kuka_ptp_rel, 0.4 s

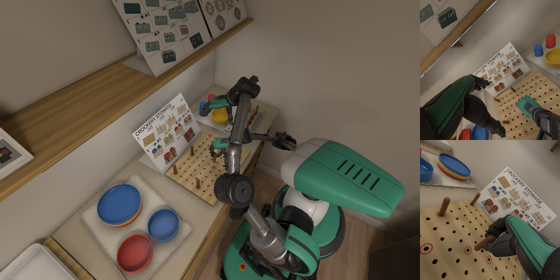R joints 54 40 -40 124 42 -86 36, 498 -89 1010, 14 6 -99, 92 36 15, 8, tips 16 38 126, 22 64 127, 3 59 125, -10 40 66, -22 39 60. L joints 137 5 -80 64 -91 101 -121, 485 -58 1326, 0 0 -100, -100 0 0, 96, tips 15 12 123, 21 -106 124, 4 -106 125, -13 -107 122, -28 -104 102. Torso joints 247. Base. Camera 190 495 1895, 34 -56 -75, -83 -55 4

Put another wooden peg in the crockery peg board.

R: PTP_REL {A1 -1.85, A2 -0.80, A3 -2.07, A4 0.26, A5 -3.47, A6 1.57, A7 1.31}
R: GRIP(0.0)
L: PTP_REL {A1 -0.03, A2 0.18, A3 0.02, A4 0.18, A5 0.01, A6 -0.01, A7 0.02}
